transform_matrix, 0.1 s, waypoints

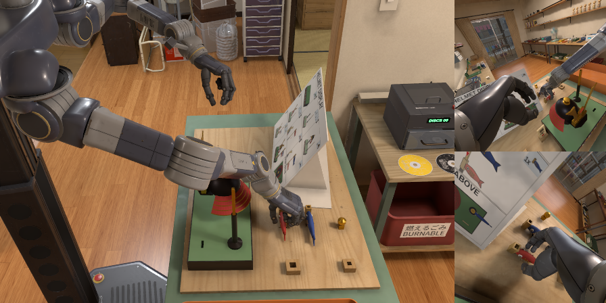R 602 -170 40, -11 0 -99, 98 -19 -11, 32, tips 15 23 124, 24 70 125, 6 70 125, -10 41 66, -21 39 60. L 463 65 330, -3 -49 -87, -83 49 -25, 19, tips 15 -30 125, 24 -63 125, 6 -63 126, -10 -40 66, -21 -39 60. Base. Camera 310 -951 975, 13 77 -63, 98 -19 -3
right matrix: 0.189 0.976 -0.109 0.602 0.982 -0.190 -0.001 -0.170 -0.022 -0.107 -0.994 0.040; gripper: 0.032; thumb: 0.015 0.023 0.124; index: 0.024 0.070 0.125; middle: 0.006 0.070 0.125; ring: -0.010 0.041 0.066; little: -0.021 0.039 0.060
left matrix: -0.550 -0.835 -0.025 0.463 -0.720 0.490 -0.492 0.065 0.423 -0.252 -0.870 0.330; gripper: 0.019; thumb: 0.015 -0.030 0.125; index: 0.024 -0.063 0.125; middle: 0.006 -0.063 0.126; ring: -0.010 -0.040 0.066; little: -0.021 -0.039 0.060
base: 0.000 0.000 0.000

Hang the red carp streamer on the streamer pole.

right matrix: 0.188 0.976 -0.106 0.602 0.982 -0.189 -0.001 -0.170 -0.021 -0.104 -0.994 0.038; ring: -0.010 0.041 0.065
left matrix: -0.546 -0.837 -0.025 0.464 -0.727 0.489 -0.483 0.065 0.416 -0.245 -0.875 0.330; thumb: 0.015 -0.029 0.125; index: 0.024 -0.063 0.126; ring: -0.010 -0.040 0.065
